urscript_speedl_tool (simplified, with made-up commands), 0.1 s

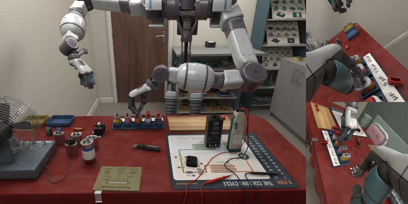R -378 404 1157, -1 100 -1, 70 0 -71, 10, tips 24 37 133, 26 80 136, 8 54 93. L -87 506 1055, -4 100 -2, 100 4 -2, 0, tips 24 -56 151, 34 -68 155, 8 -59 152. Base. Camera 600, 0 39 92, 100 1 0

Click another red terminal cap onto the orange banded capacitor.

right: speedl(in_tool([0.000, 0.000, 0.000, 0.00, 0.00, 0.00]), a=5)
right: rq_move(234)
right: set_thumb([0.000, 0.000, 0.000])
right: set_index([0.000, 0.000, 0.000])
right: set_middle([0.000, 0.000, 0.000])
left: speedl(in_tool([-0.002, -0.005, -0.096, 0.00, 0.00, 0.00]), a=5)
left: rq_move(254)
left: set_thumb([-0.010, 0.048, 0.021])
left: set_index([0.009, -0.027, 0.008])
left: set_middle([0.001, -0.011, 0.011])
set_base([0.000, 0.000, 0.00])
